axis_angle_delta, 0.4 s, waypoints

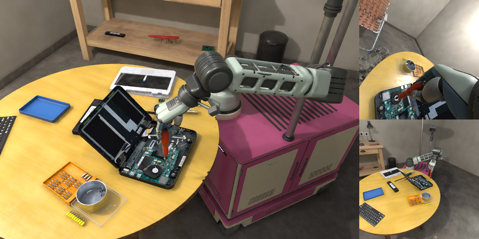R 695 308 951, 7 -9 -99, 99 -13 8, 3, tips 14 32 104, 16 62 108, 5 34 54, -8 32 49, -18 32 45. Camera 917 862 1523, -32 -68 -66, -91 42 0

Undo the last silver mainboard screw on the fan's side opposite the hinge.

position: 0.0 0.3 0.0; rotation: -0.01 -0.01 -1.00 26.6; gripper: 0.0; thumb: 0.1 1.2 -0.5; index: 0.0 -1.4 -0.2; ring: 0.0 0.0 0.0; little: 0.0 0.0 0.0
